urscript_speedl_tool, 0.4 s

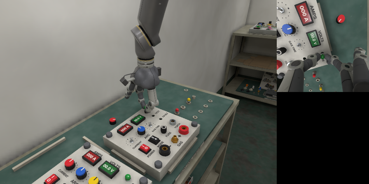R 10 411 642, -3 100 5, -50 -5 87, 10, tips 0 -19 175, 30 106 172, 0 15 178, -30 96 176. Base. Camera 501, -2 48 88, 100 5 0

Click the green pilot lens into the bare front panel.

speedl(in_tool([-0.001, 0.000, 0.021, 0.00, 0.00, 0.00]), a=5)
rq_move(255)
set_thumb([0.000, 0.000, 0.000])
set_index([0.000, 0.000, 0.000])
set_middle([0.000, 0.000, 0.000])
set_ring([0.000, 0.000, 0.000])
set_base([0.000, 0.000, 0.000])
